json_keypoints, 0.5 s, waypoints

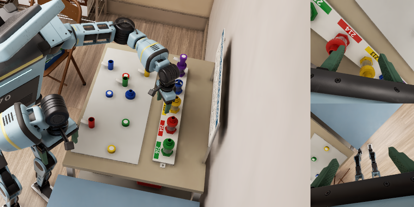R 495 -62 426, 0 0 -100, 0 -100 0, 110. L 455 543 136, 0 0 -100, -92 39 0, 74. Base. Camera 1117 -453 1534, -38 53 -76, 73 68 11
{"right": {"points": [495.0, -62.0, 545.6, 494.9, 3.1, 425.7, 494.9, -126.9, 425.6]}, "left": {"points": [455.2, 542.1, 256.1, 412.0, 561.0, 136.1, 498.7, 524.2, 136.1]}, "base": [0.0, 0.0, 0.000]}

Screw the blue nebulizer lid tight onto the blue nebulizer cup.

{"right": {"points": [494.8, -62.0, 545.8, 494.9, 3.0, 425.8, 494.8, -127.0, 425.8]}, "left": {"points": [364.3, 546.0, 231.6, 324.6, 520.2, 111.8, 404.0, 570.7, 111.5]}, "base": [0.0, -0.1, 0.000]}
